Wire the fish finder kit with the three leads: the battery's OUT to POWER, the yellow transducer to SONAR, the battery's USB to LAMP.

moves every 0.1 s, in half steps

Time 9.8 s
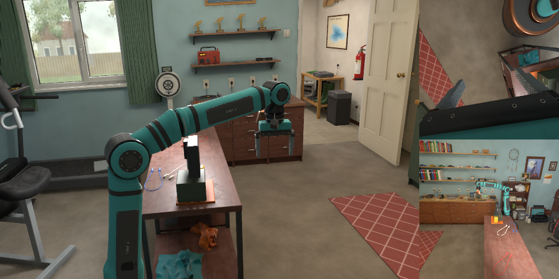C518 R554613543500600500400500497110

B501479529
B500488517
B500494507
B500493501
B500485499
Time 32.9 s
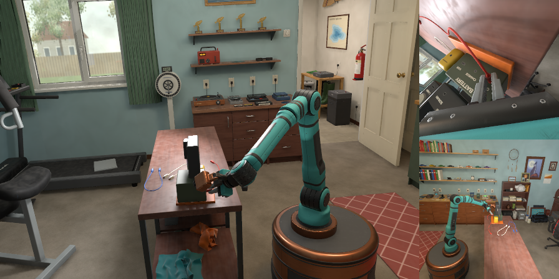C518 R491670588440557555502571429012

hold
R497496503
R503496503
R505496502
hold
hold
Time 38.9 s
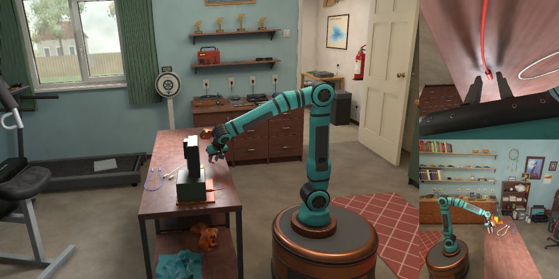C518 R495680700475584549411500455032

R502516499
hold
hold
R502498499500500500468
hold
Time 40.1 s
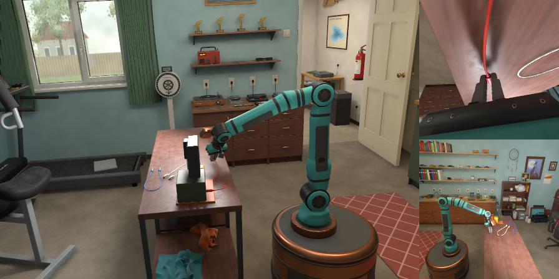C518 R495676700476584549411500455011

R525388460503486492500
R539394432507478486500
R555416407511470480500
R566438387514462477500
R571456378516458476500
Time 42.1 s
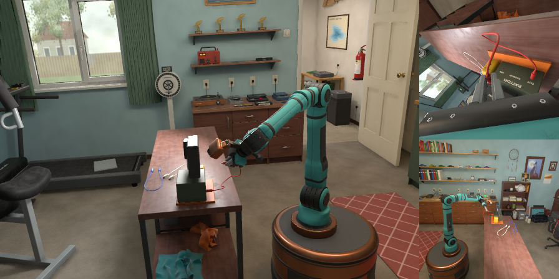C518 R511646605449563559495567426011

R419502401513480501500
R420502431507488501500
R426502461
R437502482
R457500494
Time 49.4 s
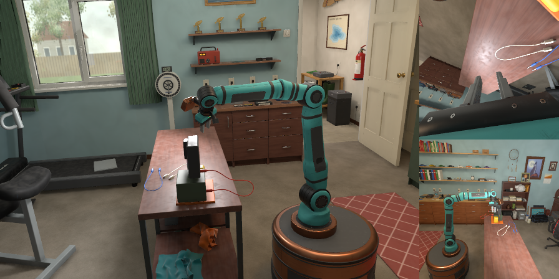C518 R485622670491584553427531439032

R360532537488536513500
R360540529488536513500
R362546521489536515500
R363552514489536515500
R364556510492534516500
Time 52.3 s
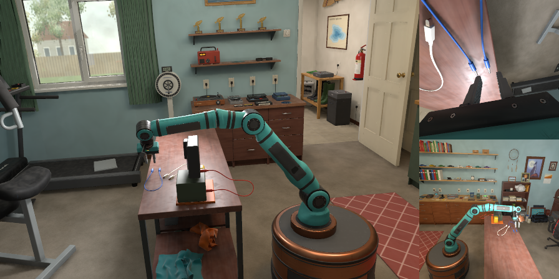C518 R410669679497591542400500492032

R504550505501508502500
R504556505500508500500
R505552502
R505542502500504500500
R505530502
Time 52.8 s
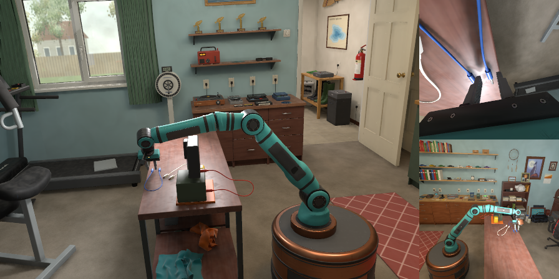C518 R410679680498590543400500496032

R503524501
hold
hold
hold
R502498499498500501468
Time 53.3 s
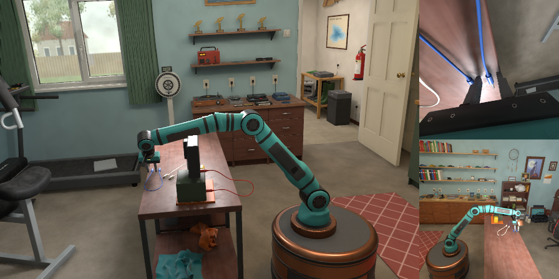C518 R410682680498590543400500496032

hold
hold
hold
R501494502
R501478502
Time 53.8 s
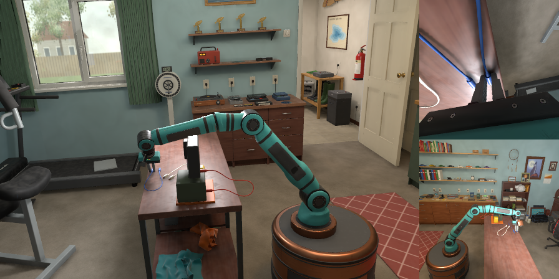C518 R410681680498591542400500496012

R503458501
R503436501
R503420503
R502422506501498502500
R502434506
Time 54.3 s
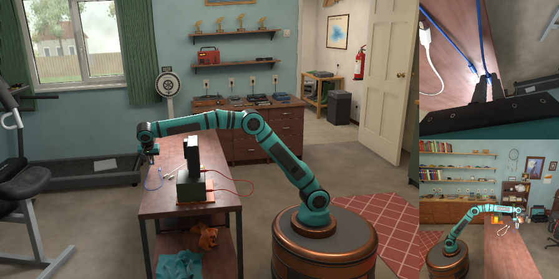C518 R410669680498591542400499496012

R504456505
hold
hold
hold
hold
R500474504500496500500
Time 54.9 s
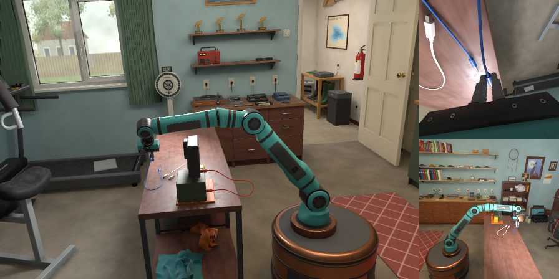C518 R411665681497591542400499495012

R500446511501492502500
R502412521500486504500
R504386531499480509500
R505368539497474514500
R504360546497466519500
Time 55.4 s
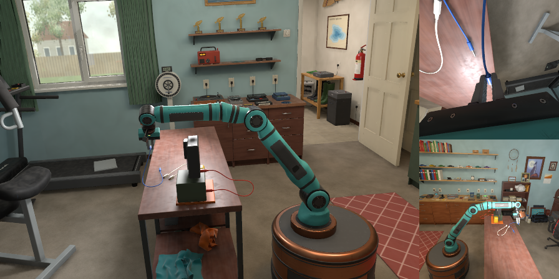C518 R410647686488591540402494484012

R505354550496462521500
R508354551496460521500
R512352547493460520500
R523356540493460520500
R548366528490460519500
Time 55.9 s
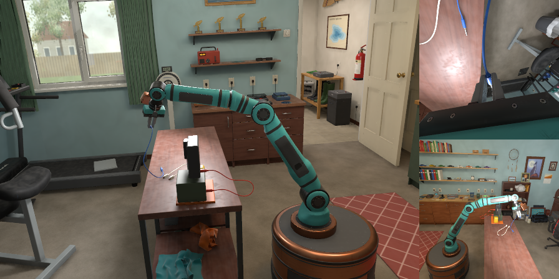C518 R412619695466589530411481458012

R574386511490460519500
R602426485490460519500
R617470459489460520500
R623514437488460518500
R621544427485460517500
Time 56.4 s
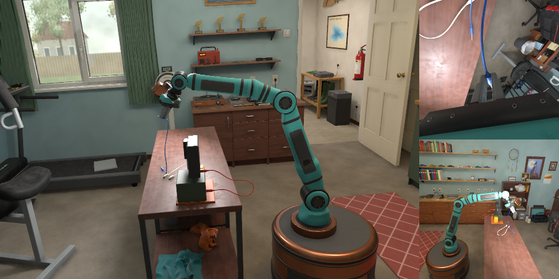C518 R432610690449585512429467438012

R617562422484460515500
R615572421484460513500
R615574421483460511500
R614576419483460511500
R614576419482458509500
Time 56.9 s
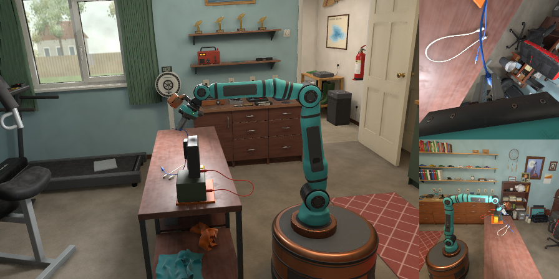C518 R454624674441580489452454426012

R614576419482458509500
R614574419481458508500
R616574418479460506500
R616574418479460506500
R616574418478458505500
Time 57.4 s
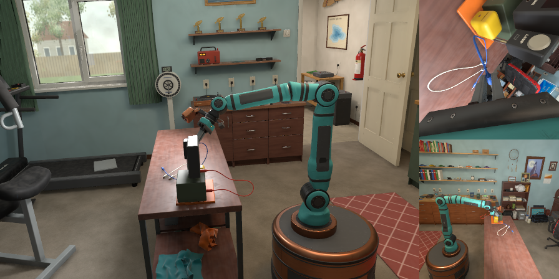C518 R477639658444574463476442422012

R617574420480458504500
R618574420479458502500
R618574420481462501500
R617576420483466500500
R606580420485472500500
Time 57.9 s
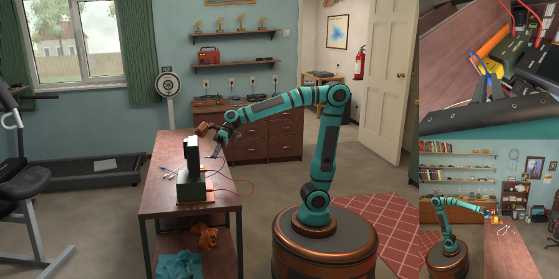C518 R499654643454567441497433426012

R589584423488478498500
R551582434
R509574449495492498500
R476554467497496499500
R460536482
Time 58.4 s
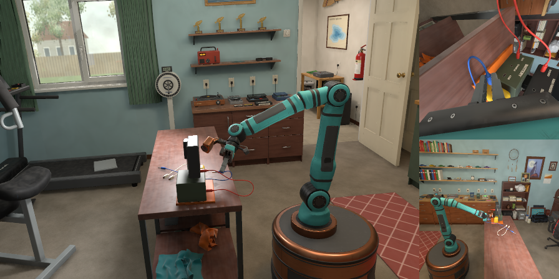C518 R505669632460564435502429429012

R468518491
R482508499
R494500500
hold
hold
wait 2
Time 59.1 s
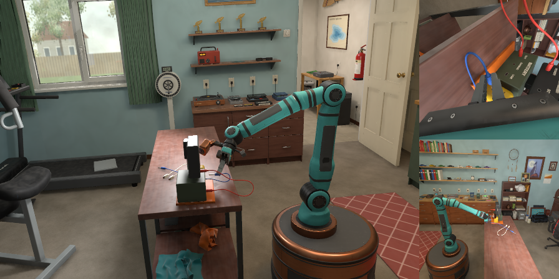C518 R501670631460564435502429429012

hold
R493498499
R486498497
R480500498
R480500498
R480500499
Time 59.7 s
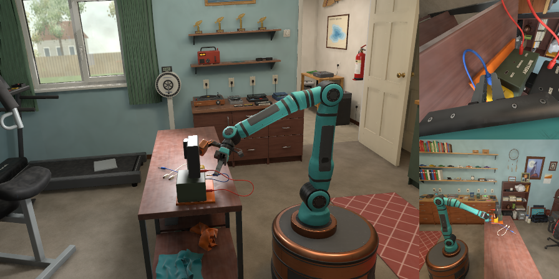C518 R498671631460564435502429429012

R482498499
R480498499
R480496499
R478498498
R476498499
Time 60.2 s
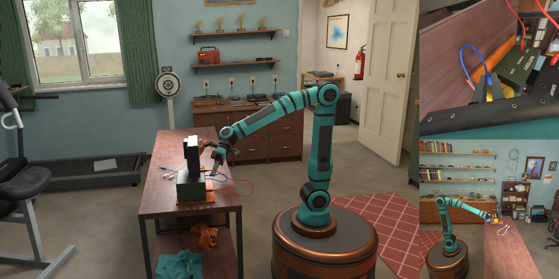C518 R494671630460564435502429429012

R478498498
R476500499500500500500
R478500498
R475500497
R475500497
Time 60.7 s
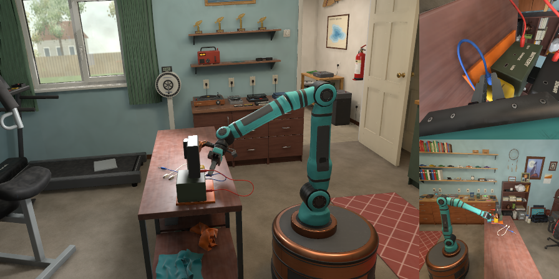C518 R490671630461564434502429429012

R481500497
R488500498
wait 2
R497498499
R504498498
R504498500
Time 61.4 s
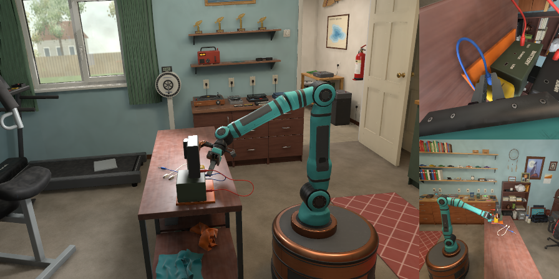C518 R489671630461565434502429429012

hold
R504498500
hold
hold
R504498500500500500516
hold
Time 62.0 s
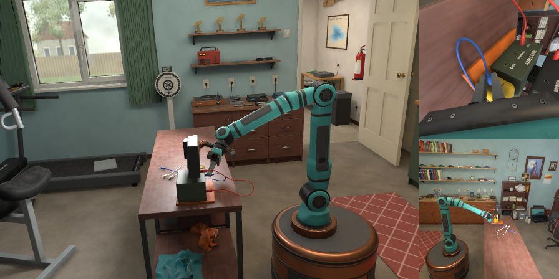C518 R490671630460564435502429429015

hold
hold
R507490508500500500504
R519478520
R524460542
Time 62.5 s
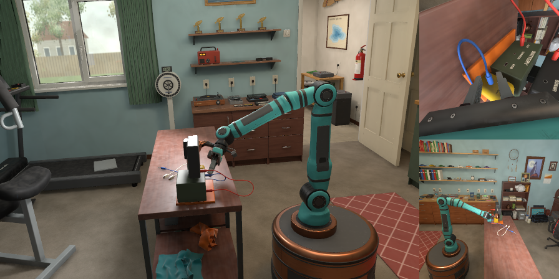C518 R491670631460564435502429429032

R521446563503502501500
R493446574509508501500
R452456580519518503500
R419472576528528504500
R398482574533534506500
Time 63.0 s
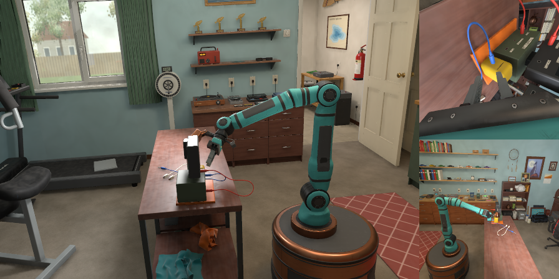C518 R487661645455568443497435424032

R394486569536536505500
R395486566538538504500
R394488564538538504500
R394486564540538503500
R394486564539538501500
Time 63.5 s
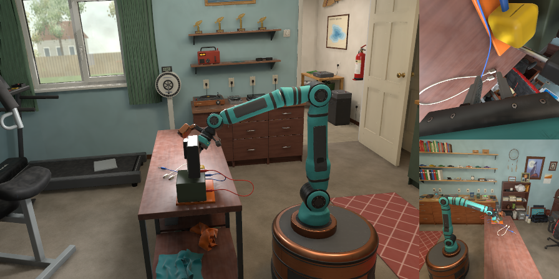C518 R467659658443578474478455414032

R395486566540538499500
R396488568540538499500
R396490568540536497500
R396494568541536494500
R396500568540536492500
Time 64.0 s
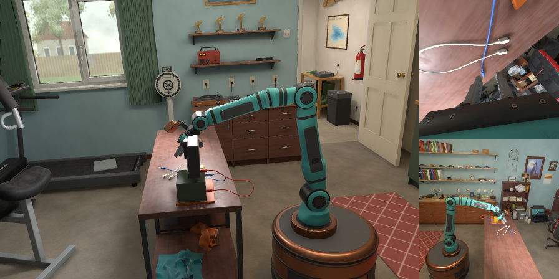C518 R446658672444582509456479413032

R399514569538534493500
R403530565534530493500
R420544554526522494500
R442550539
R466544522
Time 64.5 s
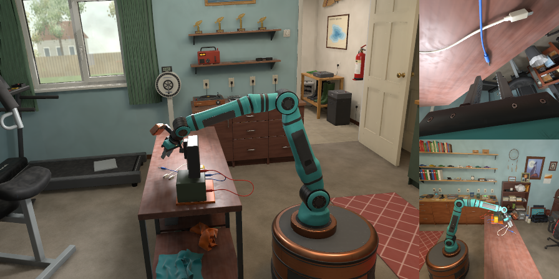C518 R428664684452581535440499420032

hold
hold
hold
hold
hold
hold
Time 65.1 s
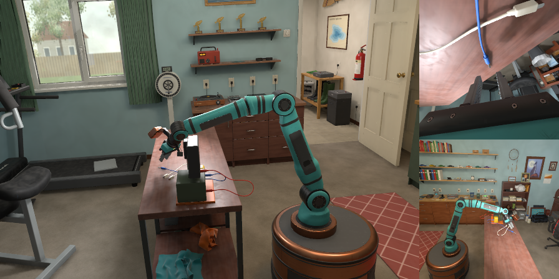C518 R426667685452580536439500421032

R499514503
R497532503
R496552506500498500500
R495558504
R499552503
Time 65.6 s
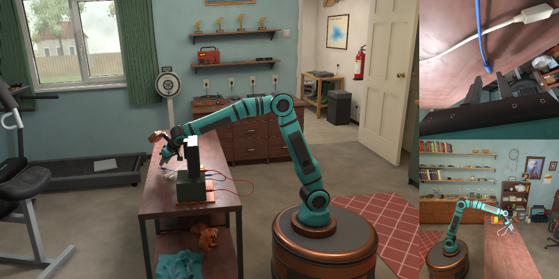C518 R425675686452580536440500420032

R499540503
R501530502
R503524501
R503516501
hold
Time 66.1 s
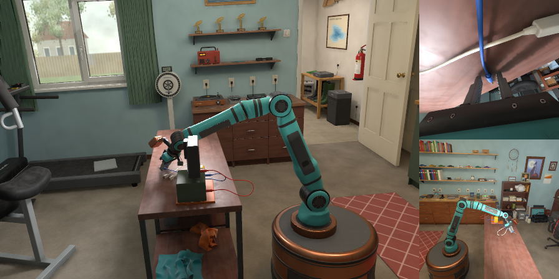C518 R425681686452580536440500420032

hold
R502500499500500500469
hold
hold
hold
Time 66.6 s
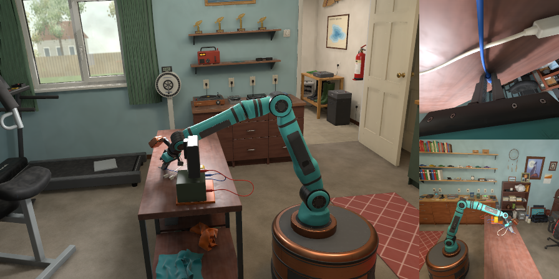C518 R425681686452580536440500420012

R500496500
R500476500
R502452499
R509416496499498503500
R523392493497496503500
R551390482490492508500
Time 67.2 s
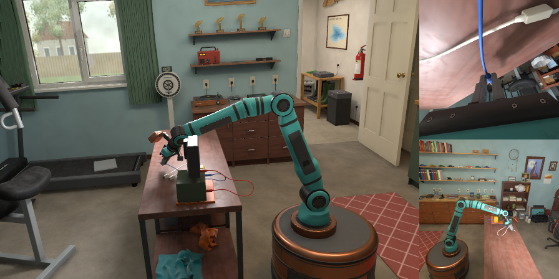C518 R426672686451580535440499420012

R580402468481488512500
R607428456470484516500
R626452449464480517500
R633472446459476517500
R637480444457474515500
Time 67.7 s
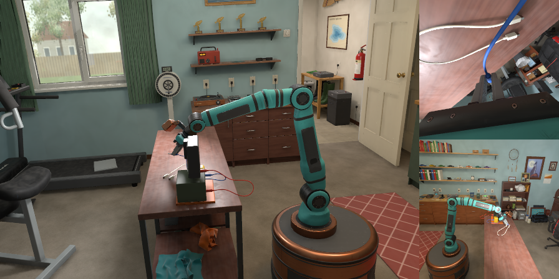C518 R446658678441579515450479416012

R637482444454474514500
R637482444455474512500
R639482444455474512500
R640480441455472512500
R642480440453474512500
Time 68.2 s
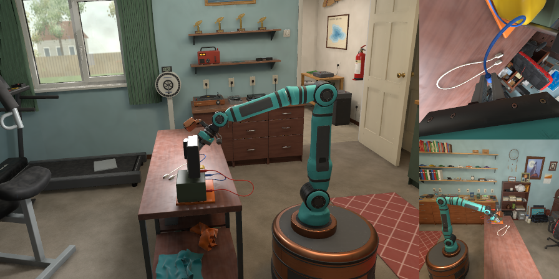C518 R473655666434573481468450419012

R643478442454474514500
R643478438454476514500
R642476434454478514500
R638476425454480514500
R630476417454480514500
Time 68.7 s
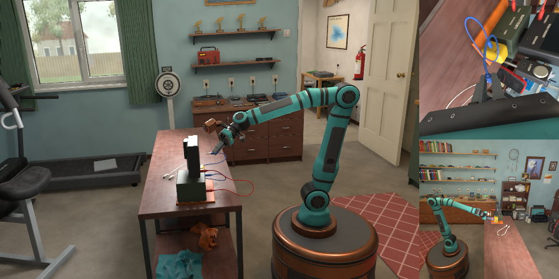C518 R500651654433556451486425435012

R615476400453480512500
R593478383453482511500
R551480365454482508500
R511486357455482505500
R470490361460482503500
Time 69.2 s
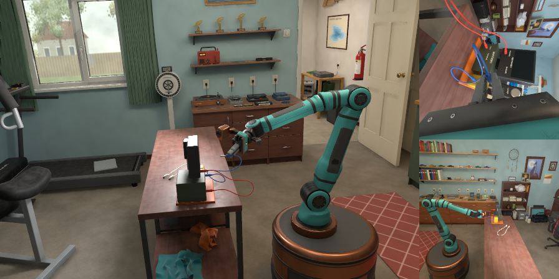C518 R516647631437532430498408460012

R440494373468484502500
R422498402478490500500
R416500432
R423502460
R435502479
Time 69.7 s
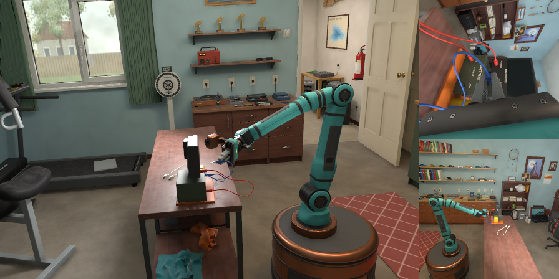C518 R502646613442521422500404473012

R458502491
R478500498
hold
hold
hold
hold
